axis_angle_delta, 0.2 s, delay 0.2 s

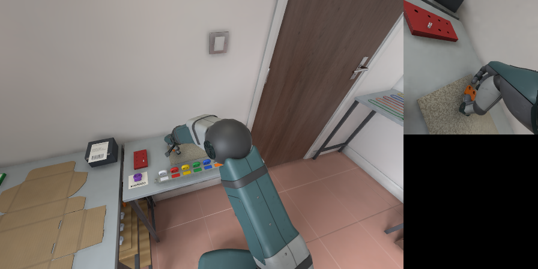R 586 402 3, 12 -11 -99, 66 75 0, 20, tips 17 23 107, 17 71 107, 7 44 74. Base. Head 7 44. Camera 22 183 683, 71 9 -69, 12 -99 0

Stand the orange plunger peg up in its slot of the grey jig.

position: 0.0 -0.1 -0.3; gripper: 1.9; thumb: 0.0 0.2 0.0; index: 0.0 -0.2 0.1; middle: 0.0 0.0 0.0
